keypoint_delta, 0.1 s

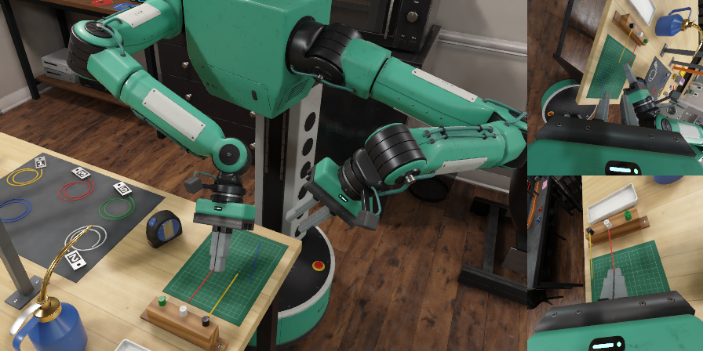R -75 647 557, -12 73 -67, -87 26 43, 1. L 72 531 562, -63 77 12, -75 -64 15, 20. Camera 697, 1 61 79, 100 -2 0

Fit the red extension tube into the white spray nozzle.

R499500498496501501504499497 L500500500
